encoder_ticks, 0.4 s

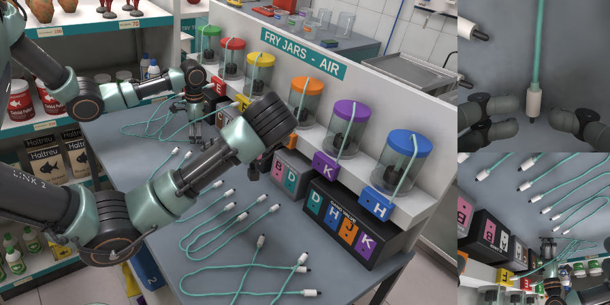R joints 32 -7 96 38 -113 -149, 556 -41 1071, 9 66 -75, -99 14 0, 126, tips 0 -75 146, 12 74 147, -12 74 147. L joints 26 12 77 13 -99 -113, 567 314 869, 7 -4 -100, 35 94 -1, 23, tips 0 20 129, 12 -20 131, -12 -20 130. Torso joints 779. Base. Camera 295 -604 1516, 32 74 -59, 94 -34 7
2414,1964,3140,2483,759,358,126,0,-75,146,12,74,147,-12,74,147,2342,2181,2928,2200,920,766,23,0,20,129,12,-20,131,-12,-20,130,779,0,0,2048

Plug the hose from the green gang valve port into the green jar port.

2414,1964,3139,2482,759,358,126,0,-75,146,12,74,147,-12,74,147,2326,2183,2914,2205,949,755,23,0,21,130,12,-20,131,-12,-20,130,779,0,0,2048
